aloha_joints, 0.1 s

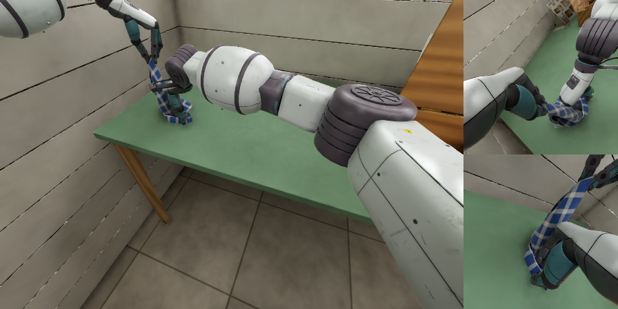R joints 119 -8 -88 65 65 -56 29, 786 411 20, 1 1 -100, 65 76 2, 26, tips 21 16 153, 30 61 154, 6 63 154. L joints 136 64 -89 72 114 -72 -38, 834 499 207, 0 0 -100, -70 71 0, 0, tips 21 -47 154, 31 -63 155, 6 -59 153. Torso joints 291. Base. Camera 251 23 442, 66 21 -72, 30 -95 0
[2.372, 1.114, -1.553, 1.260, 1.982, -1.250, -0.667, 0.00, 0.021, -0.047, 0.154, 0.031, -0.063, 0.155, 0.006, -0.059, 0.153, 2.077, -0.148, -1.536, 1.128, 1.138, -0.970, 0.510, 0.22, 0.021, 0.016, 0.153, 0.030, 0.061, 0.154, 0.006, 0.063, 0.154, 0.291, 0.000, 0.000, 0.000]

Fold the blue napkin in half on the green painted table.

[2.371, 1.112, -1.553, 1.255, 1.983, -1.252, -0.669, 0.00, 0.023, -0.066, 0.148, 0.029, -0.050, 0.150, 0.007, -0.056, 0.152, 2.072, -0.149, -1.540, 1.125, 1.135, -0.965, 0.509, 0.00, 0.022, 0.037, 0.151, 0.029, 0.052, 0.151, 0.006, 0.059, 0.152, 0.291, 0.000, 0.000, 0.000]
